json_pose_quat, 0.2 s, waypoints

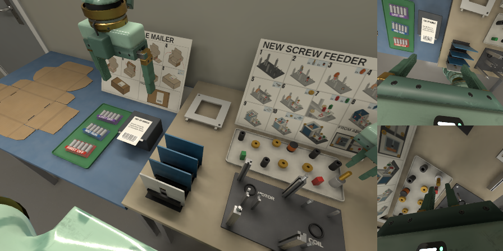R 499 -280 959, 0 1 -100, -69 -72 0, 26. L 394 293 1134, 0 0 -100, 0 -100 0, 110. Base. Camera 133 30 1383, 59 26 -76, 39 -92 0
{"right": {"position": [0.499, -0.280, 0.959], "rotation": [0.003, -0.928, 0.374, 0.000], "gripper": 0.026}, "left": {"position": [0.394, 0.293, 1.134], "rotation": [0.000, 1.000, 0.001, 0.000], "gripper": 0.110}, "base": [0.000, 0.000, 0.000]}

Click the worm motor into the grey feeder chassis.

{"right": {"position": [0.503, -0.279, 0.940]}}
